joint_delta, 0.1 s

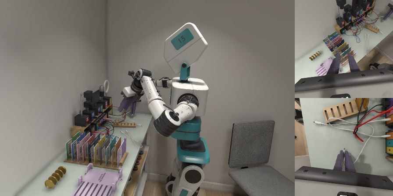R joints 71 67 -83 62 97 -76 -81, 484 -530 58, 4 14 -99, 96 -28 0, 9. L joints 98 72 -61 130 101 -84 27, 408 212 369, 47 -33 -82, -57 -82 0, 30. Torso joints 395. Base. Camera 162 1278 767, 10 -95 -29, -99 -12 5

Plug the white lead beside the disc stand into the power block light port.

R497483513466504509570491 L501500501500501499500500 B500500500
